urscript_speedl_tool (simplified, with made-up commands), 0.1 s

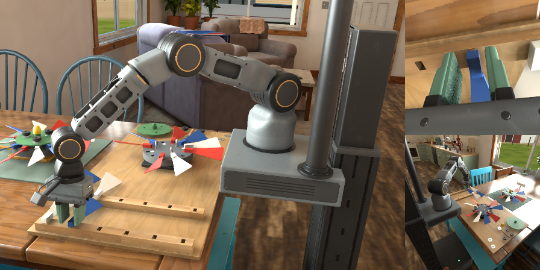R -297 533 824, -1 100 -4, -98 -1 18, 30. Base. Camera 1353, 1 35 94, 100 -4 0

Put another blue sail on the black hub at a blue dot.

speedl(in_tool([0.000, 0.004, 0.027, 0.01, -0.04, 0.05]), a=5)
rq_move(255)
set_base([0.000, 0.000, 0.00])
